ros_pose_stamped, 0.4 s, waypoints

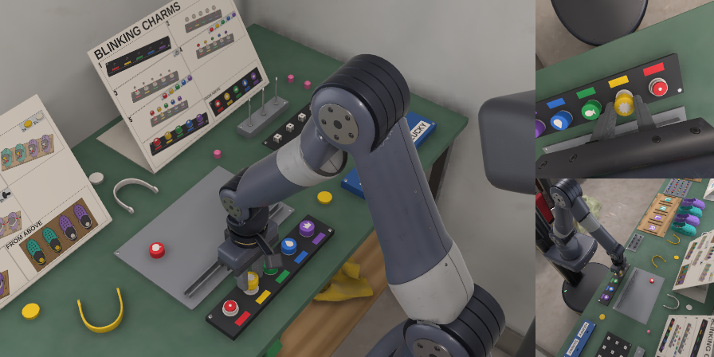R 435 3 850, -1 0 -100, 5 100 0, 29. Base. Camera -52 570 1874, 43 -55 -71, -79 -62 0
pose: {position: {x: 0.4355, y: 0.0035, z: 0.8504}, orientation: {x: -0.025, y: -1.000, z: -0.002, w: 0.007}}
gripper: {position: 0.0294}
base: {forward: 0.0000, left: 0.0000, turn_left: 0.000}

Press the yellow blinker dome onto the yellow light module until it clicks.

pose: {position: {x: 0.4387, y: 0.0033, z: 0.8487}, orientation: {x: -0.024, y: -0.998, z: -0.004, w: 0.066}}
gripper: {position: 0.0203}
